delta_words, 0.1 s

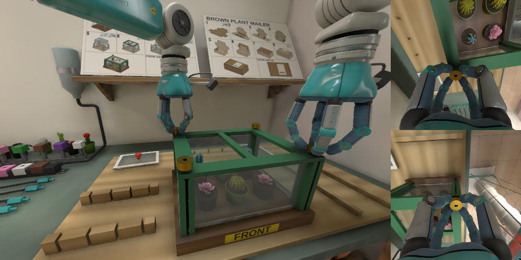R 211 91 210, 0 100 -1, -59 -1 -81, 23, tips 0 -18 122, 18 0 123, 0 18 123, -18 0 123. L -48 91 323, 0 100 -1, 72 0 -69, 22, tips 0 17 123, 18 0 123, 0 -18 123, -17 0 123. Base. Camera 1108, 0 29 96, 100 0 0

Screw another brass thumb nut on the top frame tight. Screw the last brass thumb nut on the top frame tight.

R up 15 away 1 tipaway 0 open 9t500494500i507500500m500506500r493500500 L left 1 up 14 tipaway 0 open 10t500507500i506500500m500494500r493500500 B500500500
